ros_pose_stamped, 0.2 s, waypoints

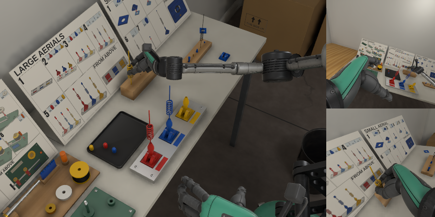R 740 -306 123, 75 8 -65, 10 -99 0, 6, tips 15 32 124, 15 62 126, 7 43 74, -10 40 66, -22 39 59. L 408 246 371, 21 -80 -57, -98 -14 -17, 96, tips 15 12 123, 21 -106 124, 4 -106 125, -13 -107 122, -28 -104 102. Base. Camera 423 661 1081, 14 -64 -76, -98 -20 0
right_pose: {position: {x: 0.7398, y: -0.3056, z: 0.1234}, orientation: {x: -0.908, y: -0.045, z: -0.416, w: 0.023}}
right_gripper: {position: 0.0058}
right_thumb: {thumb_x: 0.0149, thumb_y: 0.0315, thumb_z: 0.1244}
right_index: {index_x: 0.0153, index_y: 0.0616, index_z: 0.1258}
right_middle: {middle_x: 0.0065, middle_y: 0.0432, middle_z: 0.0739}
right_ring: {ring_x: -0.0098, ring_y: 0.0404, ring_z: 0.0662}
right_little: {little_x: -0.0216, little_y: 0.0392, little_z: 0.0594}
left_pose: {position: {x: 0.4077, y: 0.2458, z: 0.3714}, orientation: {x: 0.643, y: -0.609, z: 0.396, w: 0.245}}
left_gripper: {position: 0.0960}
left_thumb: {thumb_x: 0.0150, thumb_y: 0.0120, thumb_z: 0.1231}
left_index: {index_x: 0.0211, index_y: -0.1056, index_z: 0.1242}
left_middle: {middle_x: 0.0040, middle_y: -0.1062, middle_z: 0.1253}
left_ring: {ring_x: -0.0126, ring_y: -0.1069, ring_z: 0.1215}
left_little: {little_x: -0.0281, little_y: -0.1044, little_z: 0.1022}
base: {forward: 0.0000, left: 0.0000, turn_left: 0.000}

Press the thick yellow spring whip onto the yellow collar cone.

right_pose: {position: {x: 0.7398, y: -0.3057, z: 0.1455}, orientation: {x: -0.908, y: -0.045, z: -0.415, w: 0.023}}
right_gripper: {position: 0.0000}
right_thumb: {thumb_x: 0.0160, thumb_y: 0.0407, thumb_z: 0.1221}
right_index: {index_x: 0.0166, index_y: 0.0523, index_z: 0.1229}
right_middle: {middle_x: 0.0066, middle_y: 0.0435, middle_z: 0.0672}
right_ring: {ring_x: -0.0097, ring_y: 0.0403, ring_z: 0.0594}
right_little: {little_x: -0.0199, little_y: 0.0392, little_z: 0.0549}
left_pose: {position: {x: 0.4078, y: 0.2457, z: 0.3714}, orientation: {x: 0.643, y: -0.608, z: 0.396, w: 0.244}}
base: {forward: 0.0000, left: -0.0004, turn_left: 0.001}
